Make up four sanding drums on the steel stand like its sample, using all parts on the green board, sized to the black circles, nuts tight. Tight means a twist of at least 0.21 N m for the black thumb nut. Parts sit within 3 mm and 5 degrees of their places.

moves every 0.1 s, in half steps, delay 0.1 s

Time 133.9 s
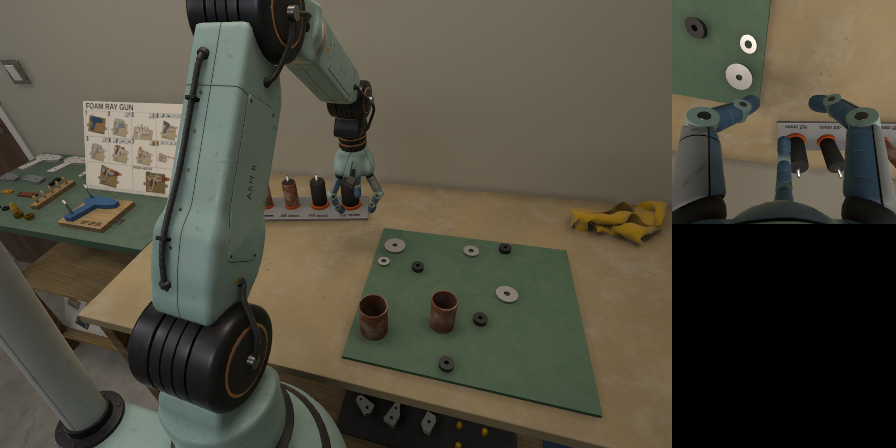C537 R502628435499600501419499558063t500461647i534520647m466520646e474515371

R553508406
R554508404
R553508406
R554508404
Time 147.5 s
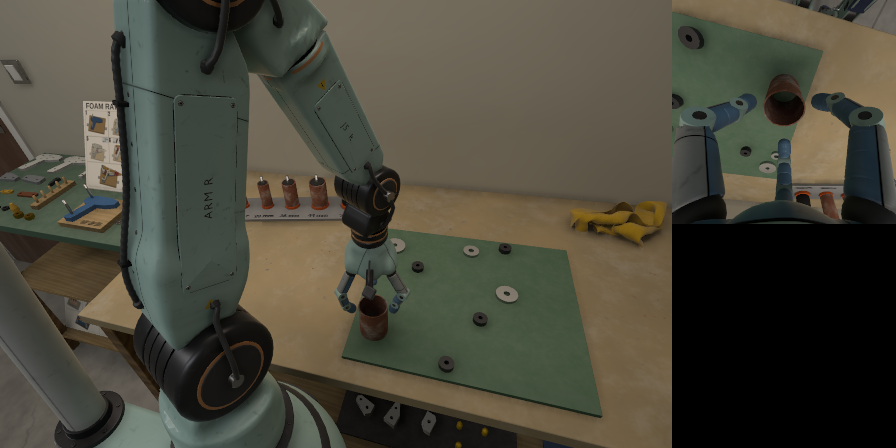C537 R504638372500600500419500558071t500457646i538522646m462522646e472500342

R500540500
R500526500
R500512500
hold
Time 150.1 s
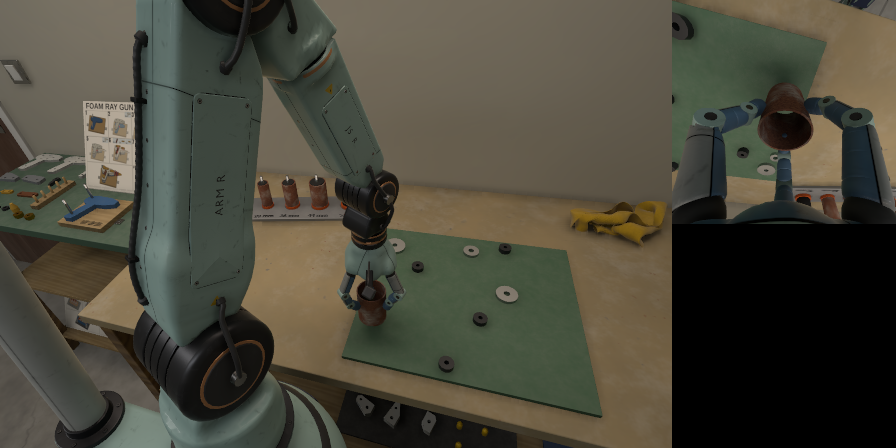C537 R504639376500600500419500558050t500469646i529517646m471517646e473501345

R496474603
R495476605
R495476605
R493476604
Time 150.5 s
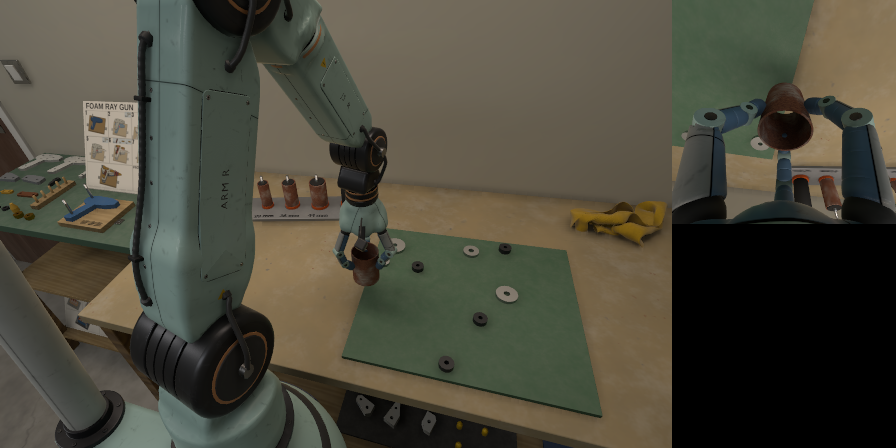C537 R502632398500600499419500558050t500469646i529517646m471517646e472503351

R493476604
R495476605
R496478603
R495478605
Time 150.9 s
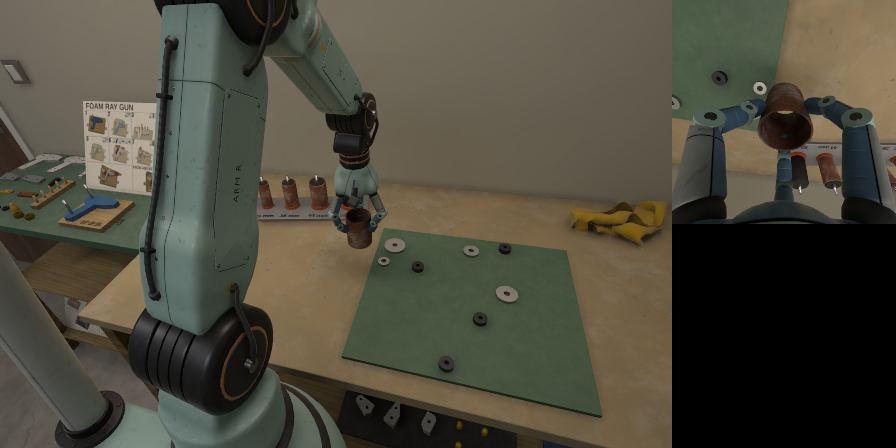C537 R500627420500600499419500558050t500469646i529517646m471517646e472507361

R494476606
R495476605
R495476605
R495478605
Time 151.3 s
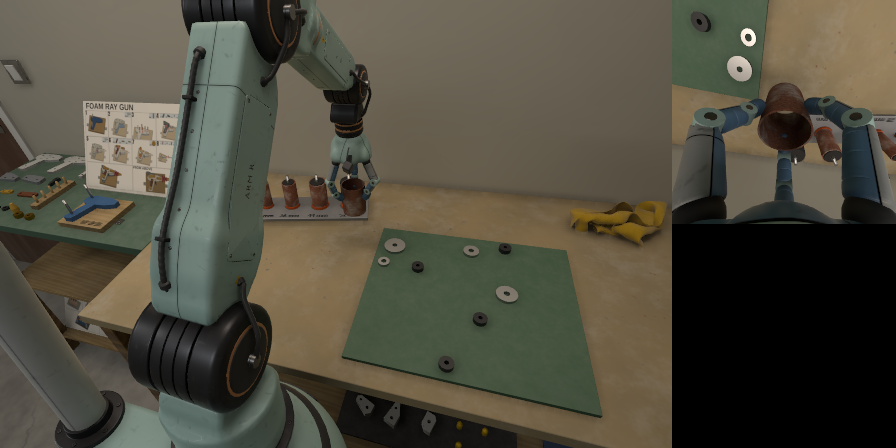C537 R499621444500600499419500558050t500469646i529517646m471517646e473516373

R495480605
R494482602
R495488596
R496492584
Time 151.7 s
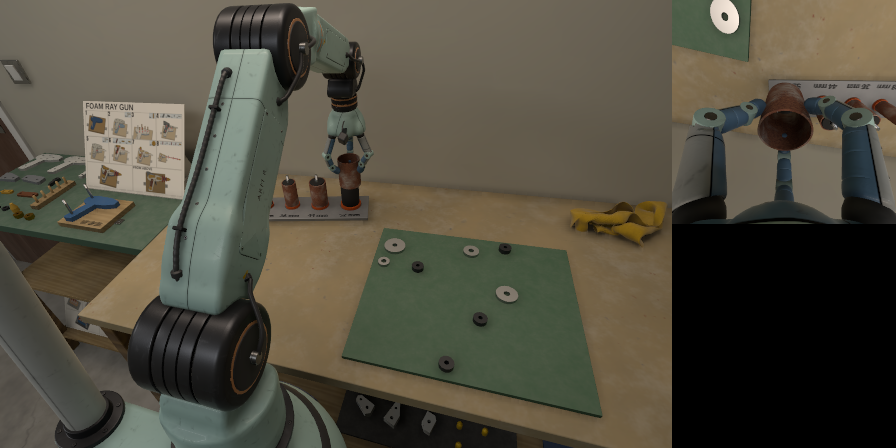C537 R497617466500600499419500558050t500469646i529517646m471517646e474529387

R497496562
R499498537
R500500516
hold
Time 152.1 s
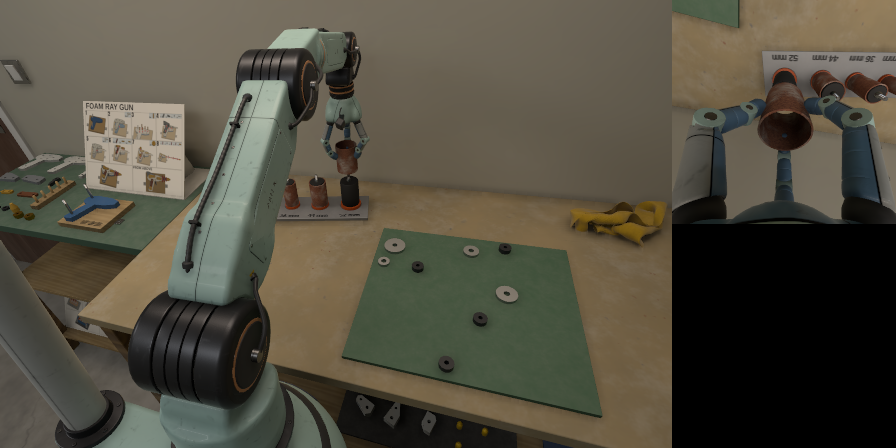C537 R496616480500600499418500558050t500469646i529517646m471517646e475543397

R501500503
hold
R500500500
hold
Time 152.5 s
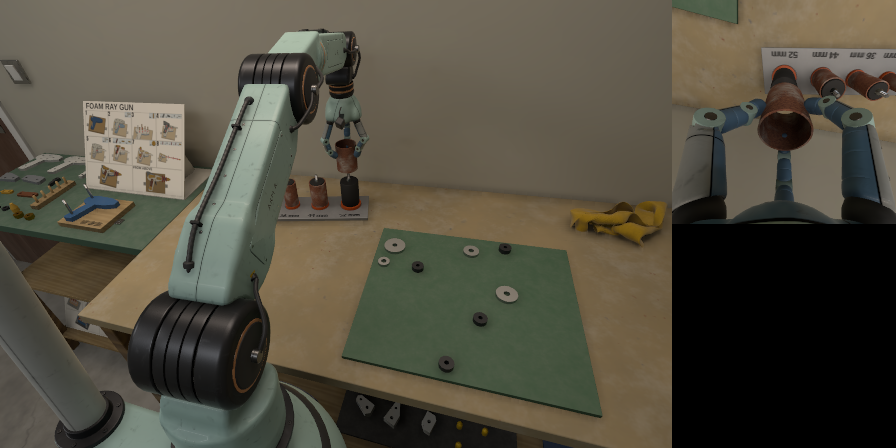C537 R496616481500600500418500558050t500469646i529517646m471517646e475544397

hold
hold
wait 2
R500522500
R503542499
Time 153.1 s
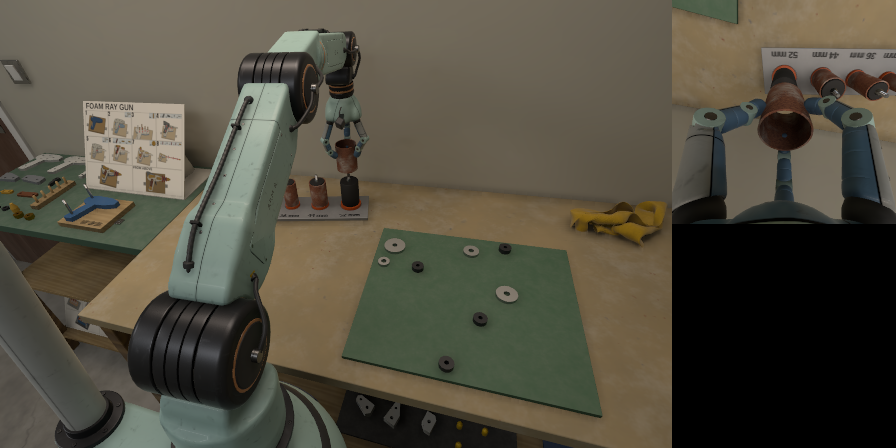C537 R496616481500600500418500558050t500469646i529517646m471517646e475544397

R503544499
R501534498
R501526498
R500520500
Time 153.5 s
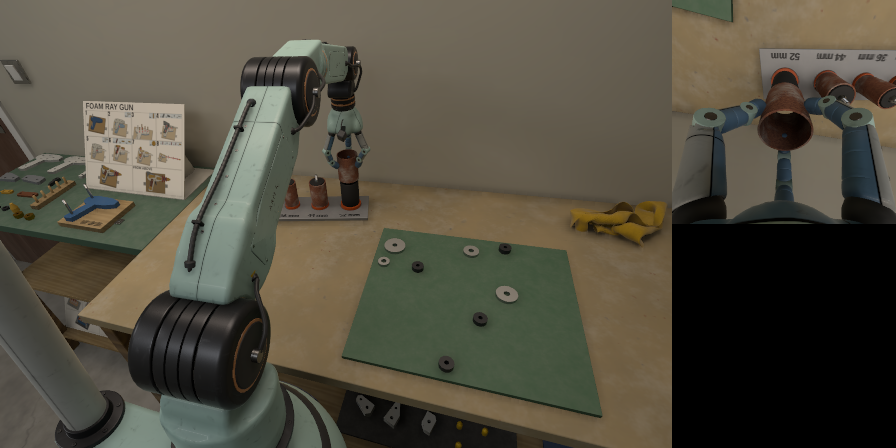C537 R496624481500600500418500558050t500469646i529517646m471517646e475546398

R500528500
R500542500
R500558500
R500568500
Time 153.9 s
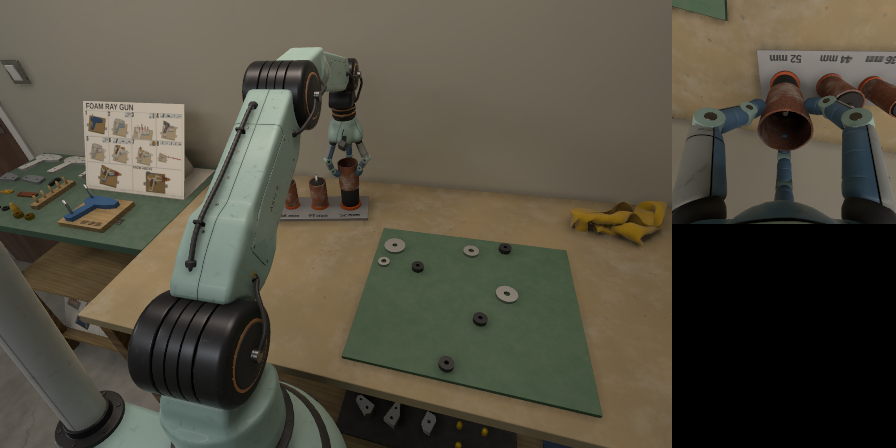C537 R496631481500600500418500558050t500469646i529517646m471517646e476548399

R500558500
R500538500
R500522500
R500512500
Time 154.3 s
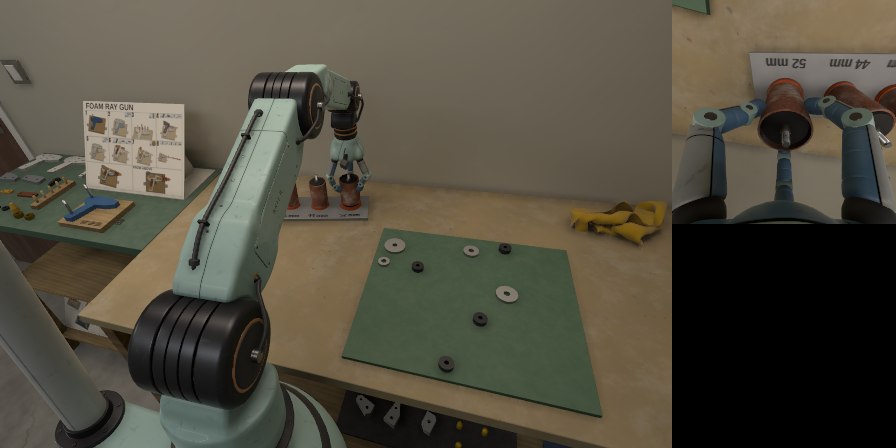C537 R496643481500600500419500558050t500469646i529517646m471517646e476552401

R500506500
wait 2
R500502500t500508498i489494497m510494497
R500500500t500500501i499500500m501500500
R500498500t500498500i502501500m498501500
R500496500t500496500i503502500m497502500
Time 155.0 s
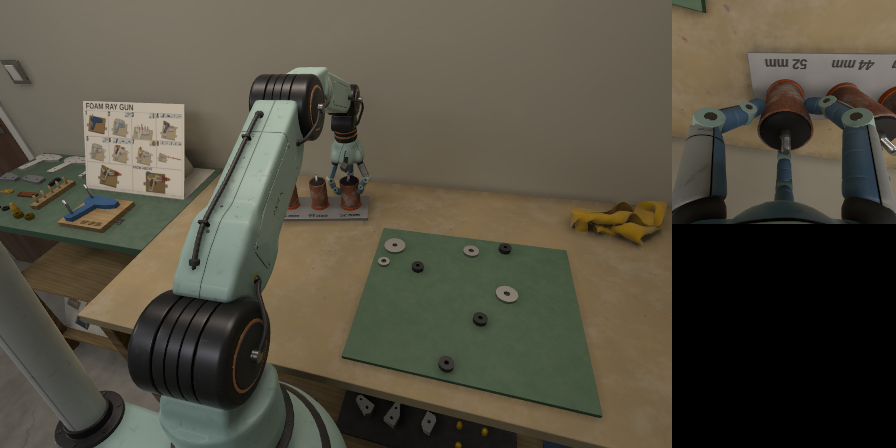C537 R496645481500600500419500558052t500467647i530518646m470518646e476553401

R500488500t500492499i506503500m494503500
R500476500t500492500i506503500m493504500
R500464500i504502500m496502500
R500454500
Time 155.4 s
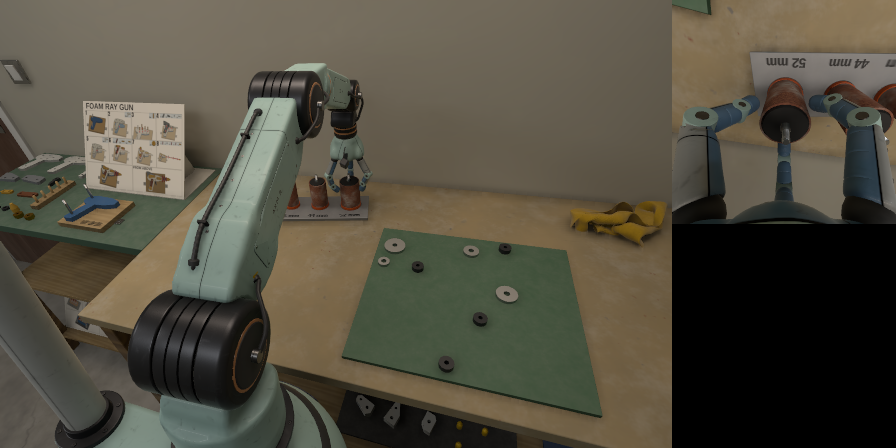C537 R496641481500600500419500558066t500460646i536521646m464521646e476552401

R500444500
R500438500
R498448499
R500460500
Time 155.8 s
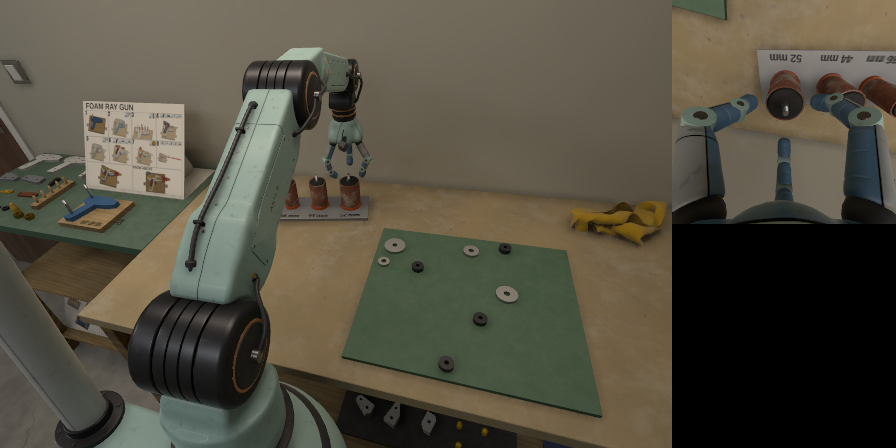C537 R496628481500600500418500558068t500458646i536521646m464521646e476547399

R500480500
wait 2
Rm500500501
Rt500494502i505503502m495503502
Rt500481504i516509504m484509504
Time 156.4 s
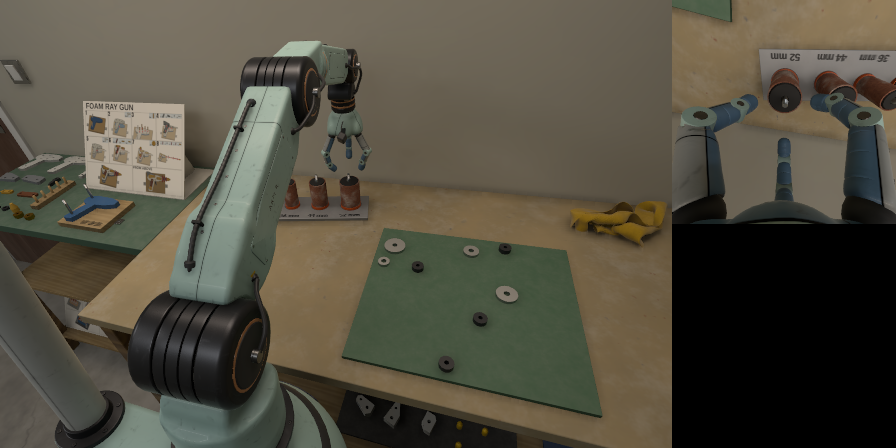C537 R496625481500600500418500558068t500458646i536521646m464521646e475546398

Rt500468502i525515502m473515502
Rt500467499i527516499m471516499
Rt500479497i521512497m480512497
Rt500489497m490506497
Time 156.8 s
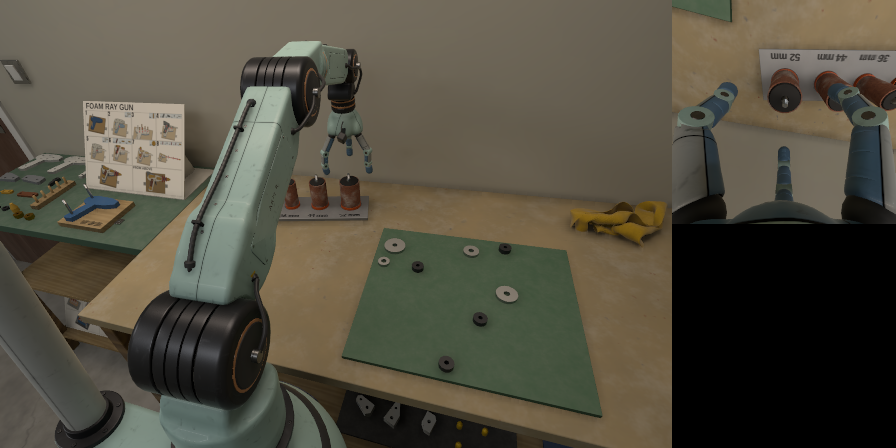C537 R496625481500600500418500558124t500428649i559534650m439535650e475546398

Ri505503498
hold
hold
R508504484t500507500i494497500m506497500
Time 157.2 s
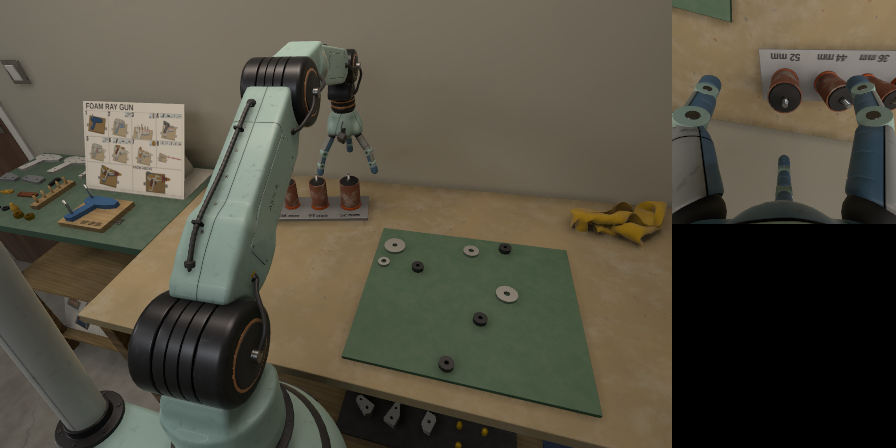C537 R496625481500600500418500558142t500418647i571541647m429541647e475546398

R516510465t500513500i490494500m510494500
R529516445t500512500i490494500
R537522429t500509499i491494499m508495499
R540530419t500506500i491494500m509495500
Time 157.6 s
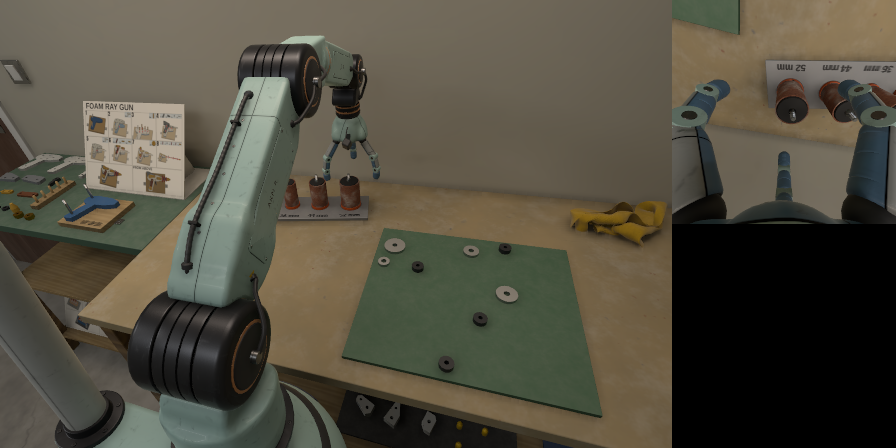C537 R500627474500600500418500558126t500429647i562536647m438536647e477539394

R542536416t500505500i490494500m509495500
R543540418t500505500i489494500m510494500
R543542418t500507500i490494500m509494500
R543542418t500508500i490494500m510494500
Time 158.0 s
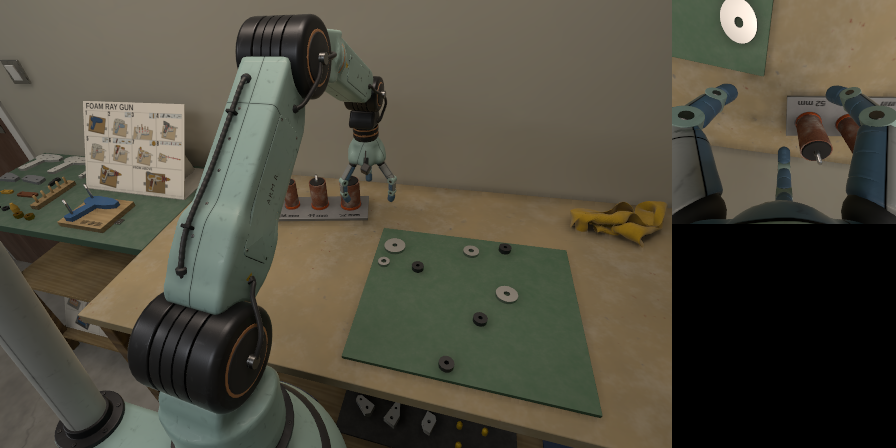C537 R510635456499600500419499558105t500436647i550529647m448530647e481530385

R540542419t500508500i490494498m510494500
R537536429t500508500i490494495m510494497
R530532439t500508500m510494493
R523524455t500509500i495497495m504498497
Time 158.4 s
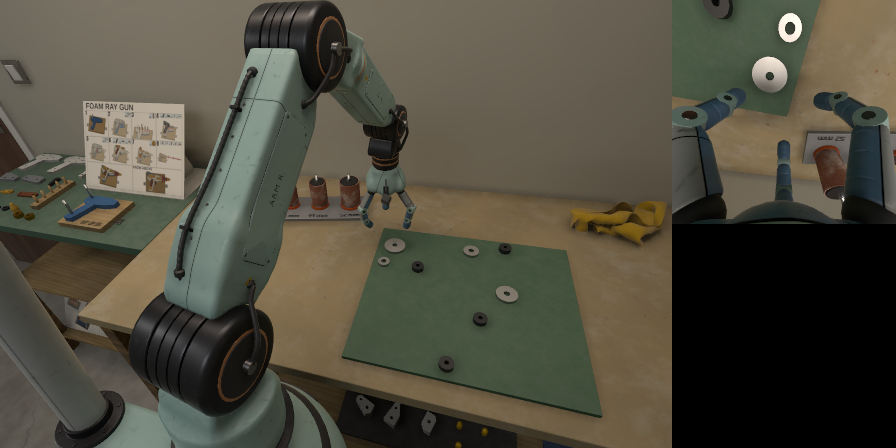C537 R519644439499600500419499558080t500446647i538522645m460523646e486526380

R515514472t500511497m503498496
R506506487t500510494i500500499m500500499
Rt500506500i492496497m510495495
Rt500501499i500500499m501500499
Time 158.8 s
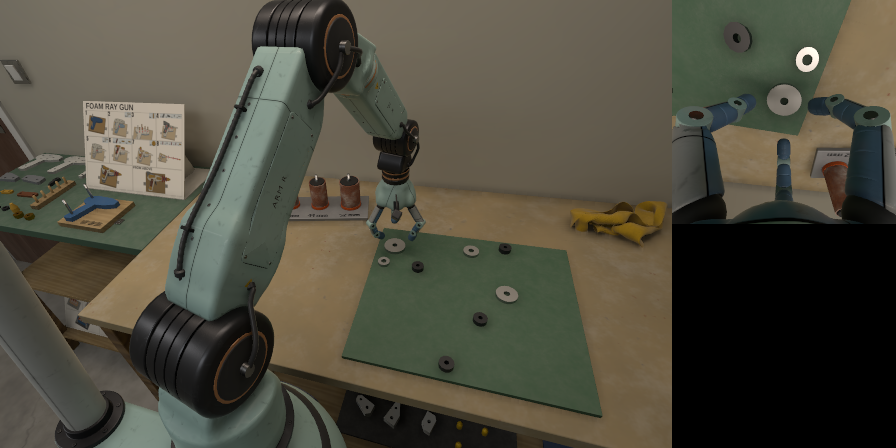C537 R522647432499600500419499558063t500458644i533519640m466519641e488526378

Rt500504498i495498498m505498498
Rt500501497i503502501m496502501
Rt500501500i498499500m501499499
Rt500500498i503502501m497502500
Rm498501500
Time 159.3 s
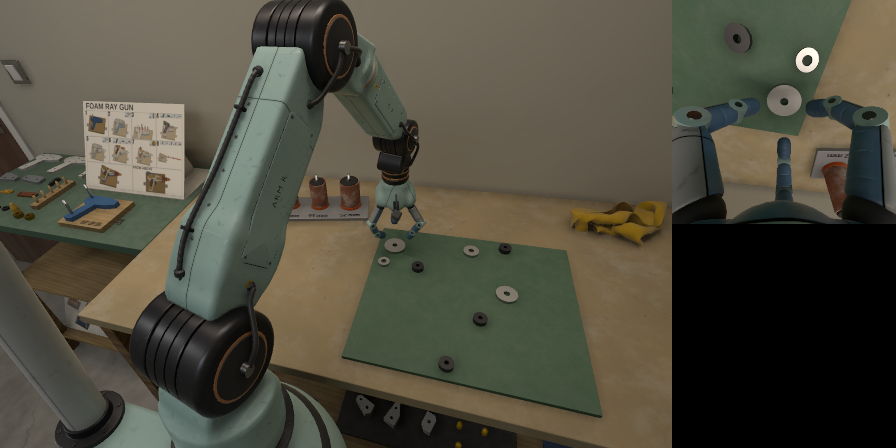C537 R522647432500600500419500558056t500461642i530518639m470518639e488526378

hold
hold
R500518500
R500536500
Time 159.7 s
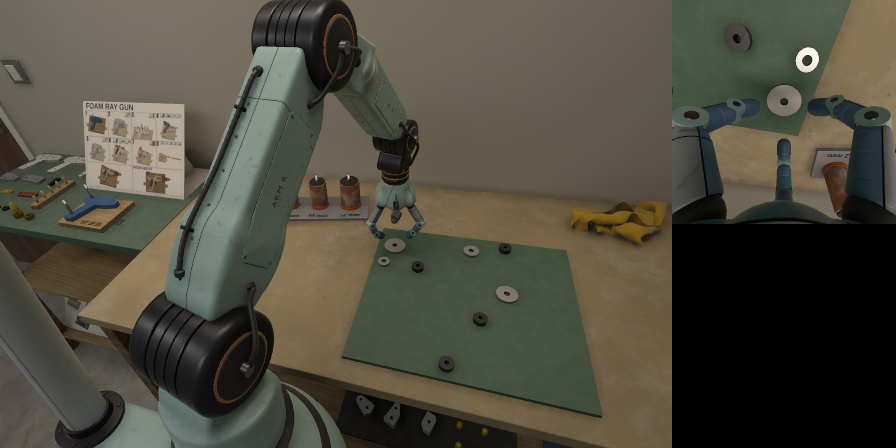C537 R522648432500600500419500558059t500463640i532519640m468519639e488526378

R500544500
R502542501
R500534500
R500520500
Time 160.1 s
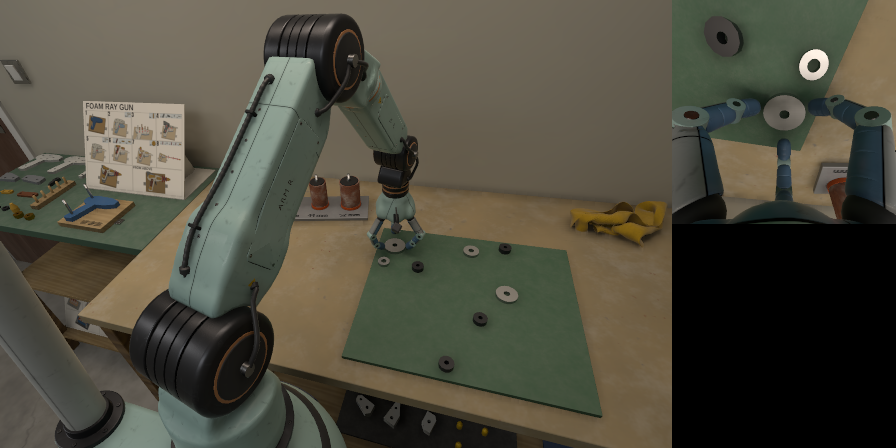C537 R522657432500600500419500558059t500463640i533519640m468519639e491530381

R500514500
R500510500
hold
Rt500499500
hold
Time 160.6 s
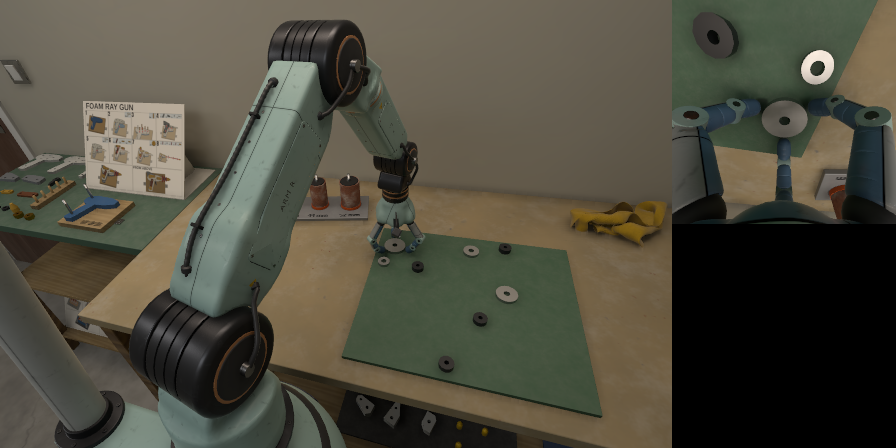C537 R522659432500600500419500558059t500462639i532519639m468519639e491532382

hold
R500508500t500503496i497498496m503499496
R500514500t500507498i492495497m508495497
Rt500513496i484490494m516491494
Rt500515495i482489492m518489492
Rt500509497i488493495m511494495
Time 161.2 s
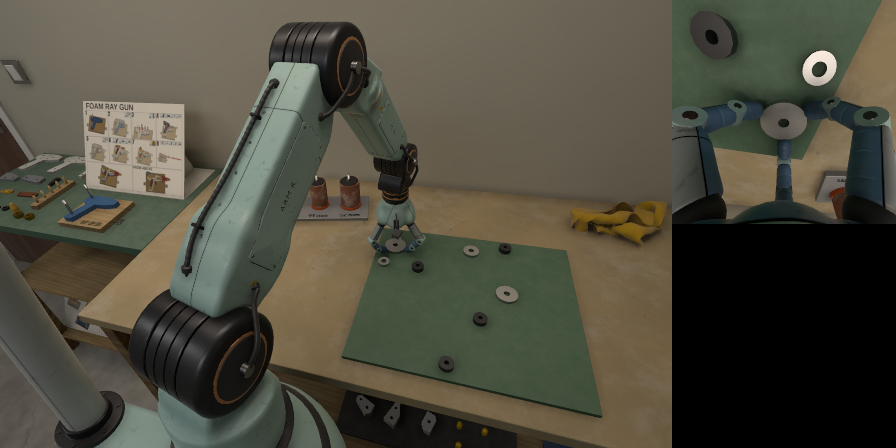C537 R523660432500600500419500558047t500467636i527515636m473515636e492533383

Rt500506498i492496497m508496497
Rt500505499i494497498m506497498
Rt500504499i496499499m504499499
Rt500504499i497499499m503499499
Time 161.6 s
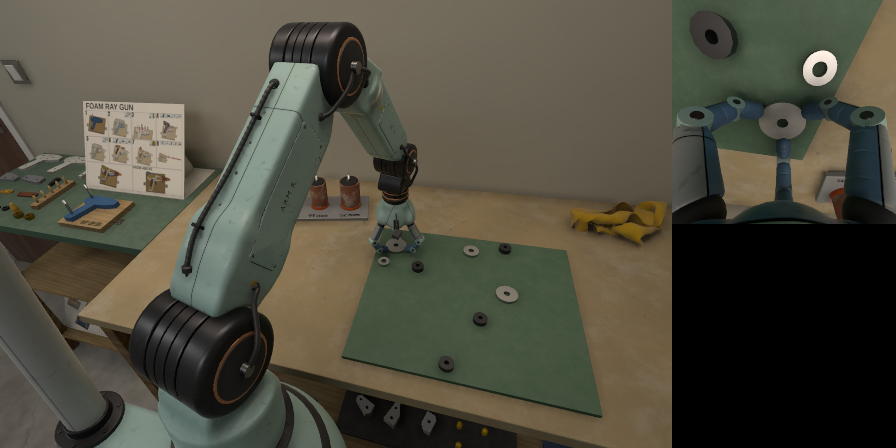C537 R522660432500600500419500558046t500467636i526514636m474514636e491533383

Rt500503500i498500500m502500500
hold
R498500499i498500500m502500500
R498494499t500502500
R498484499m502499499
R499472502
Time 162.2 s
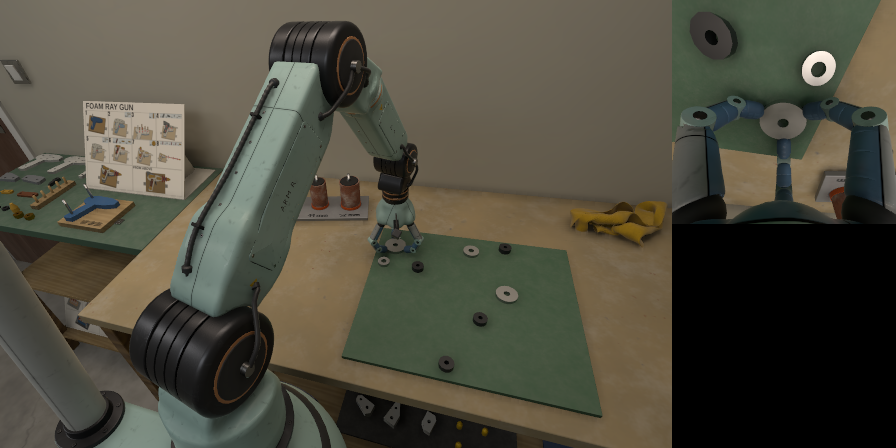C537 R522660432500600500419500558048t500467637i527516636m473516637e491533383

R495458511i498498499
R488446523
R476442546i499499499
R466442568
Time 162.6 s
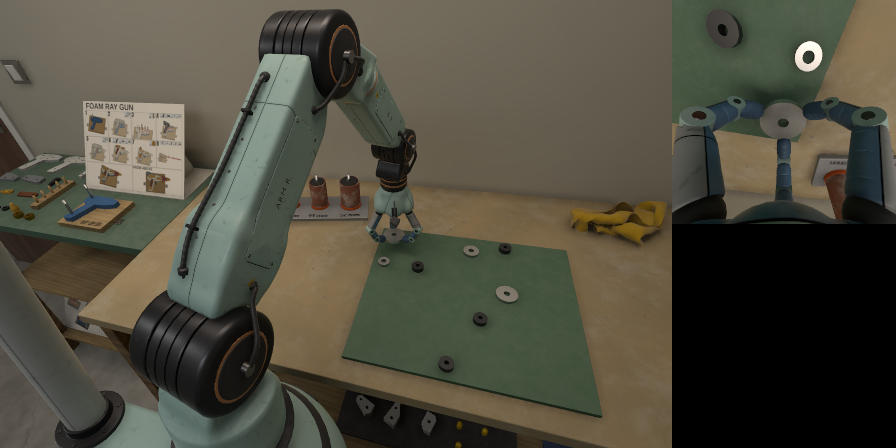C537 R521651434500600500419500558048t500467637i527516636m473515636e489528380

R459446578t500503497i497498497m503499497
R458450580
R459452583
R459454583m502498499
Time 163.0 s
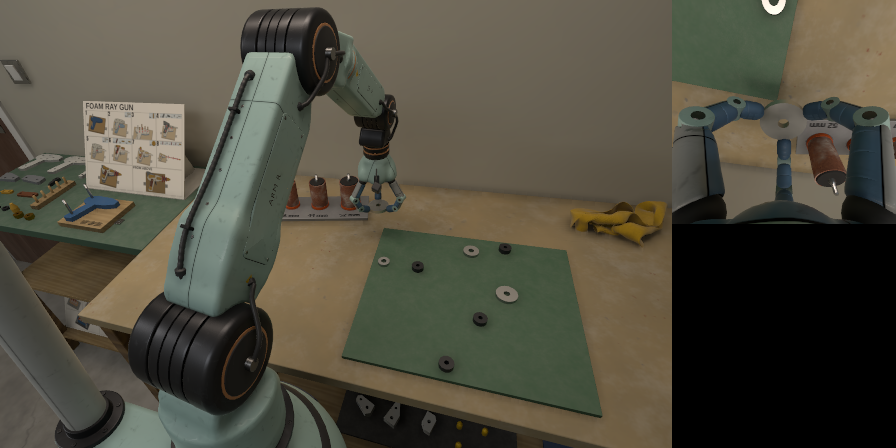C537 R512639451500600500419500558047t500468635i527516635m473516635e483529384

R457458586
R455466585
R459476578
R464486570
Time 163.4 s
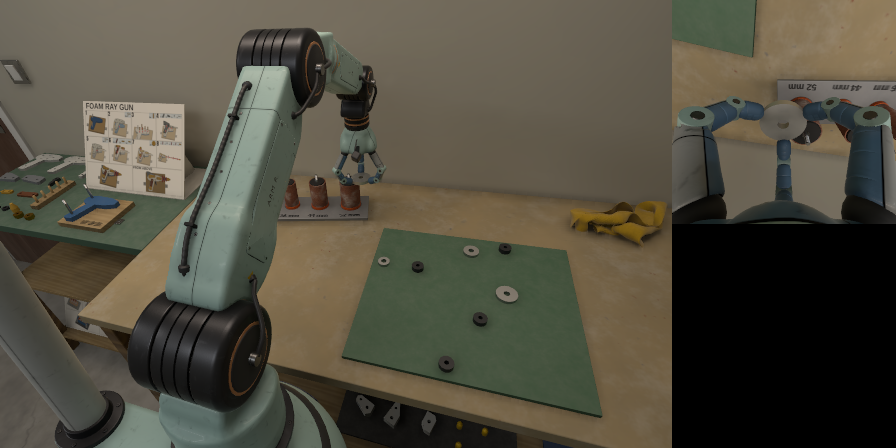C537 R503630469500600499419500558047t500468635i527516635m473515635e478536392

R476494551
R485498533
R493498515
R498500503
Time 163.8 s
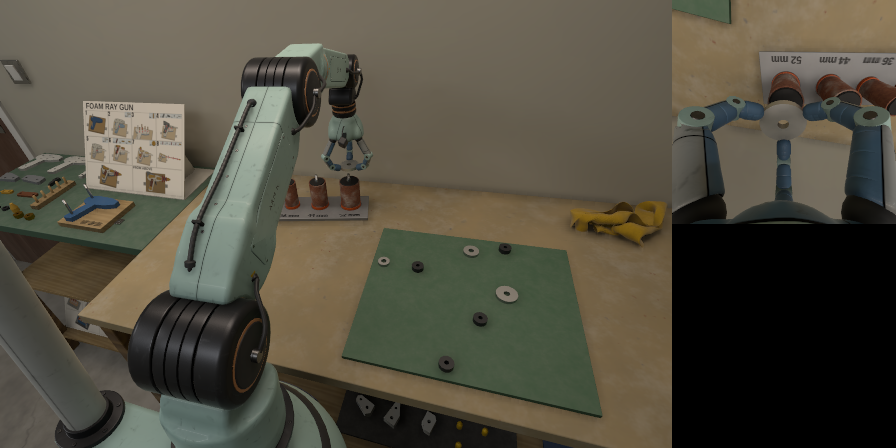C537 R496627481500600499418500558047t500468635i527516635m473515635e475546398

hold
hold
hold
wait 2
R500516500
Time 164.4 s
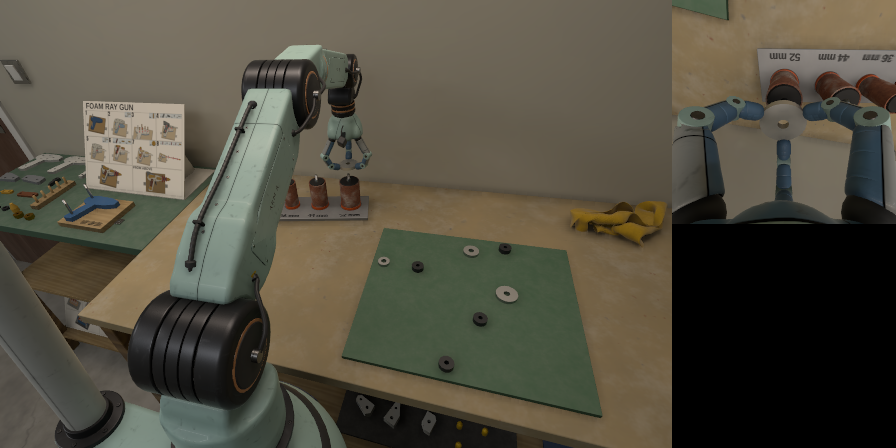C537 R496628481500600500418500558047t500468635i527516635m473515635e475547399

R497532501
R497530501
R500520500
R500518500
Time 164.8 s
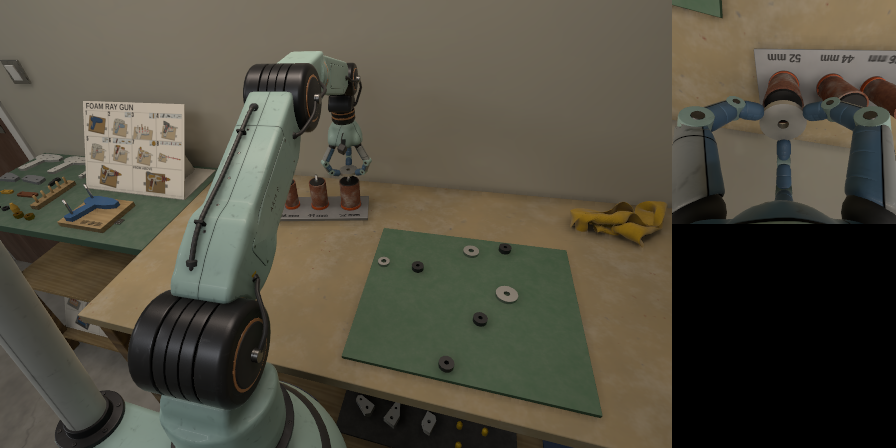C537 R496633481500600500418500558047t500468635i527516635m473515635e475548399

R500520500
R500522500
R500520500
R500516500
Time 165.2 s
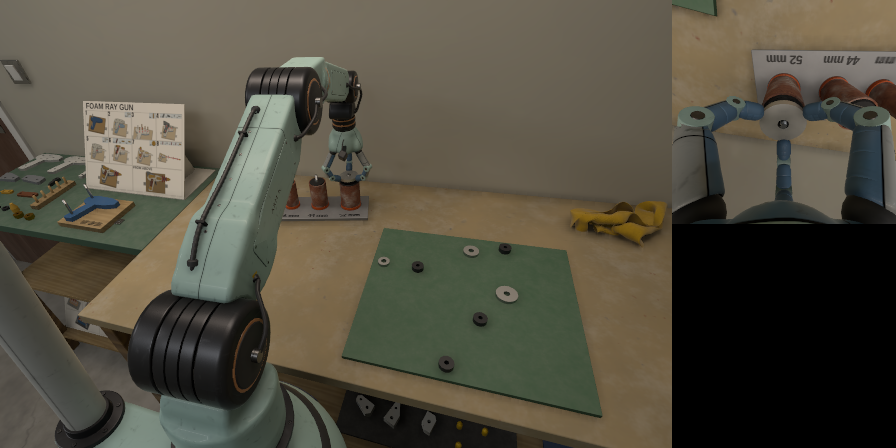C537 R496637481500600500418500558047t500468635i527516635m473515635e476550400

R500512500
hold
Ri498499500m503499499
hold
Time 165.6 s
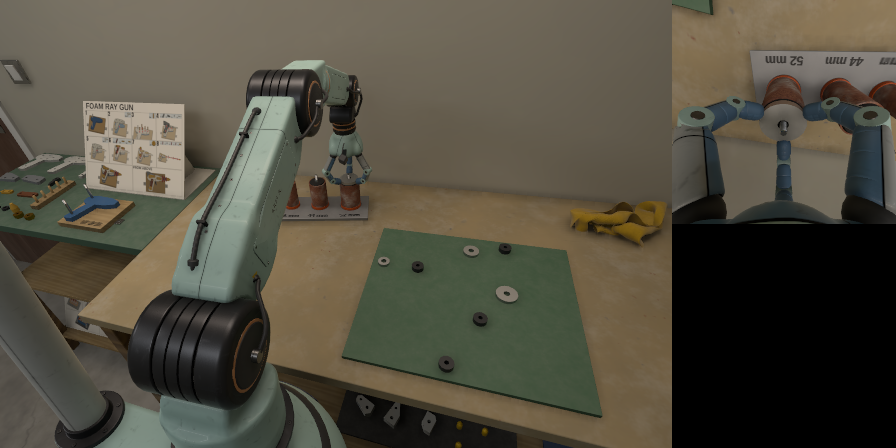C537 R496639481500600500419500558047t500468635i527516635m473516635e476551401

hold
Rt500501500i499499500m501499500
R500500500t500499500i499500500m500499500
R500498500t500497503i501501503m498501503
R500494500t500495505i503502505m496502505
R500486500t500495506i504502506m496502507
R500476500t500496505m497502504
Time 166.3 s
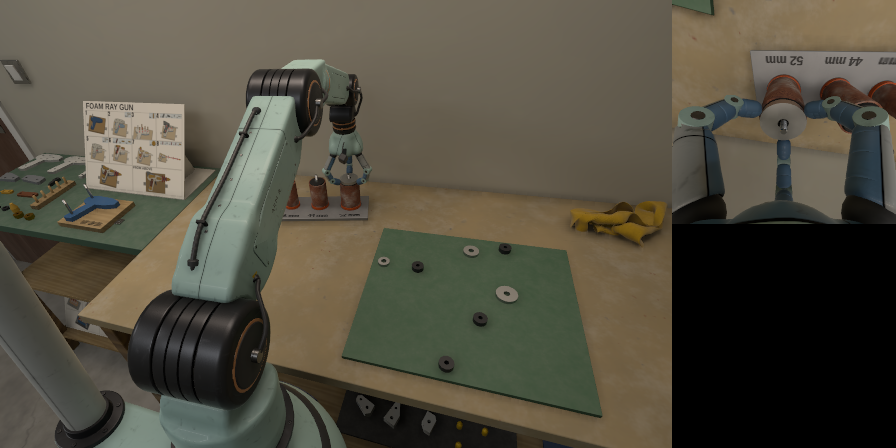C537 R496638481500600500418500558054t500464639i529517639m470517639e476551400

R503458495t500498502i503502502m498502502
R511446486t500497501m498501500
R535458458t500500499i502501500m498501500
R558482432
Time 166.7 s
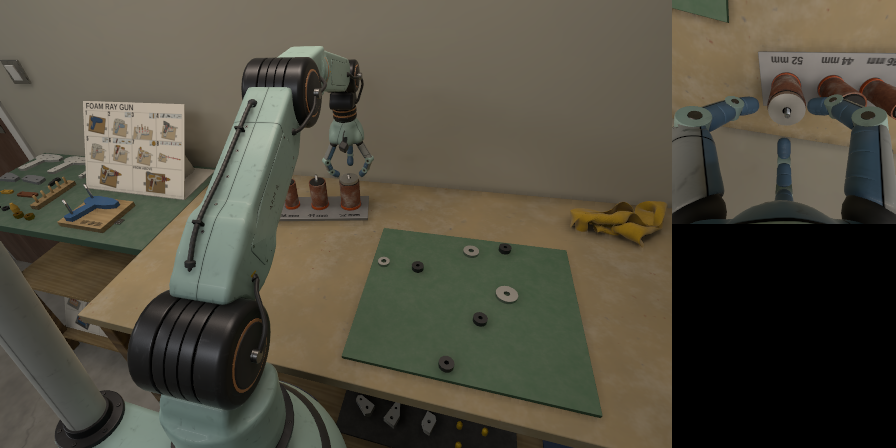C537 R498629479500600500418500558061t500460642i533519642m467519642e476546398

R569500418
R570512416
R570518416
R570520416
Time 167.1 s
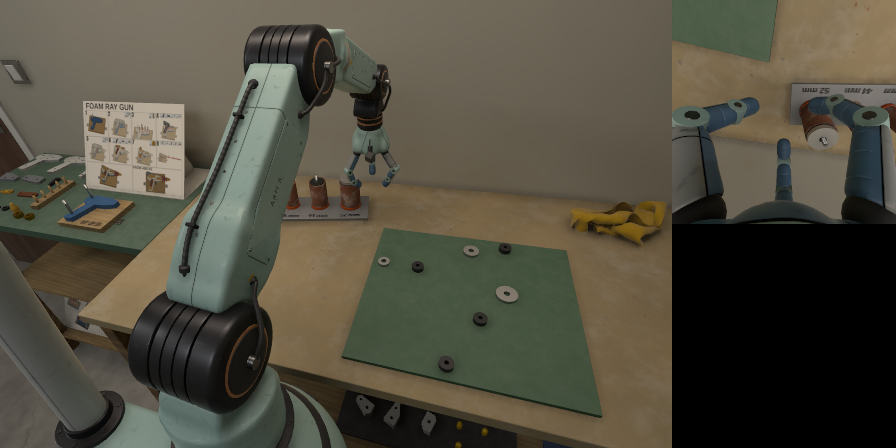C537 R513630461499600500419499558062t500461641i534519642m466519642e482534388

R568520415
R568520415
R570518416
R570520416
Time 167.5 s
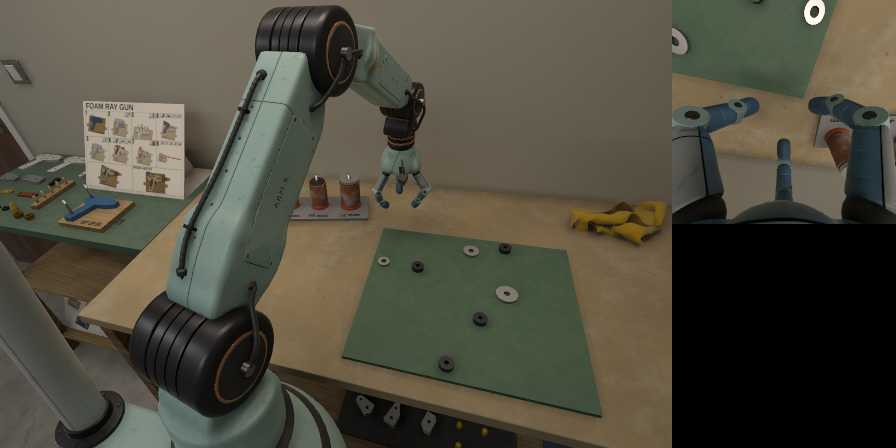C537 R529634443499600500419499558062t500461641i534519642m466519642e489528380

R570520416
R570520416
R568520415
R568520415
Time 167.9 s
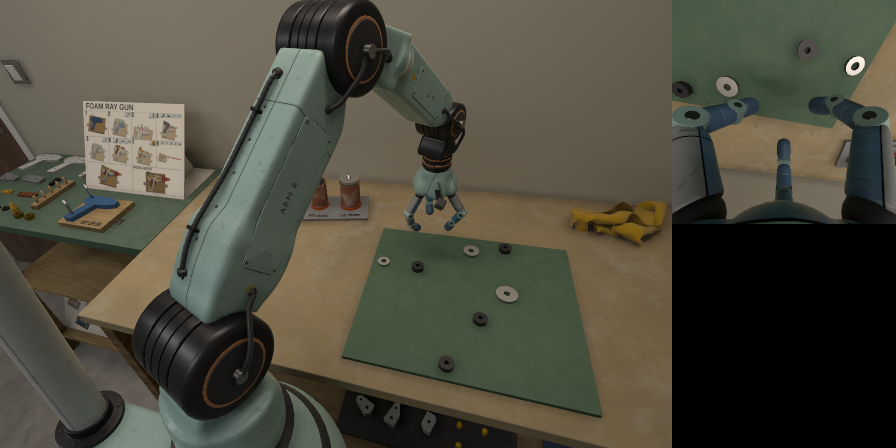C537 R545639425499600501419499558062t500461641i534519642m466519642e496526372

R570518416
R570520416
R570520416
R569518418
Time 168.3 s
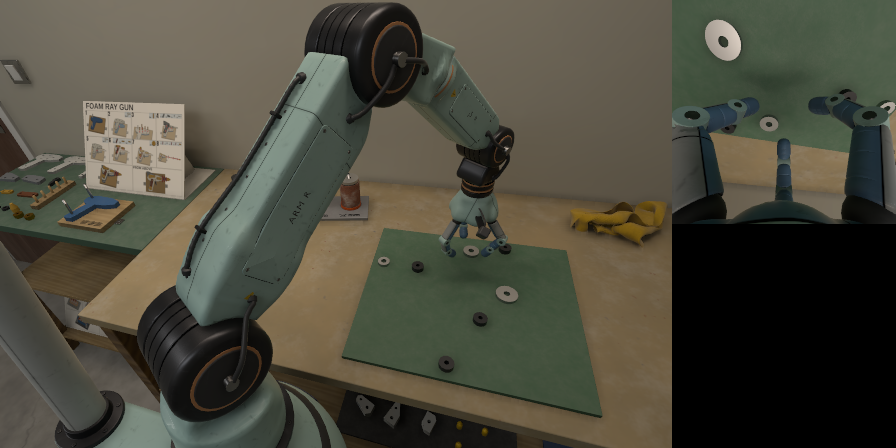C537 R560643406499600500419499558062t500461641i534519642m466519642e505526365

R563516424
R555516433
R539512451
R526508469
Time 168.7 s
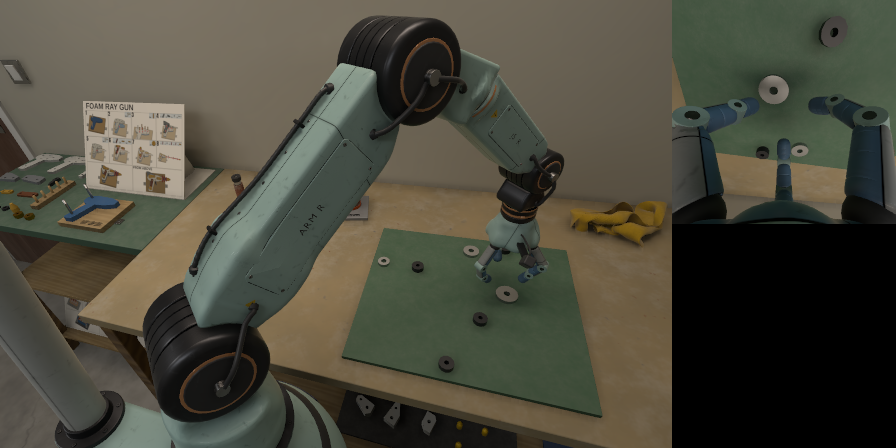C537 R574647391499600501419499558062t500461641i534519642m466519642e513529359

R511504486
hold
hold
hold
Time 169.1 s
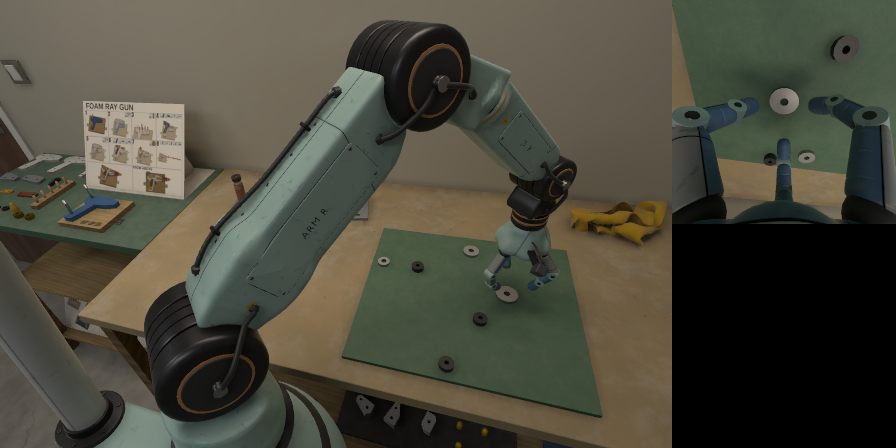C537 R576648388499600500419499558062t500461641i534519642m466519642e516530357

hold
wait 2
R500518500t500504496i496498494m504498494
R502538501t500505494
R502550501i497498494m504498494
